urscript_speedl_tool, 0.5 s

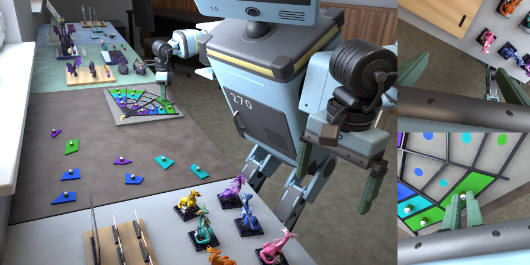R -140 550 1385, 0 100 -1, 1 1 100, 11. L 235 339 461, 0 100 0, -60 0 80, 110. Base. Camera 1388, 1 46 89, 100 -3 0

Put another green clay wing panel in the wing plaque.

speedl(in_tool([-0.001, 0.000, 0.002, 0.00, 0.00, 0.00]), a=5) # right
rq_move(205) # right
speedl(in_tool([0.000, 0.000, 0.000, 0.00, 0.00, 0.00]), a=5) # left
rq_move(0) # left
set_base([0.000, 0.000, 0.000])
